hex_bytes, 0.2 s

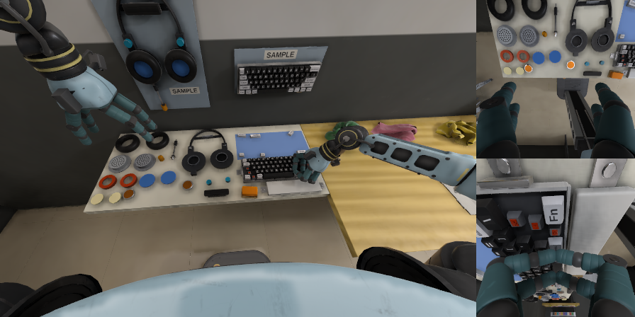R 222 529 305, -46 89 -1, 5 1 -100, 0, tips 18 -6 105, 19 6 105, -19 6 109, -19 -6 110. L -265 257 253, 0 100 0, 100 0 8, 112, tips 19 66 131, 19 -66 131, -19 -66 131, -19 66 131. Camera 559, 0 82 58, 100 0 0

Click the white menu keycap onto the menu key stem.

800800800800800800FFE800800800800800800800800800800800800800800800800800800000800800800800800800800800800800800800
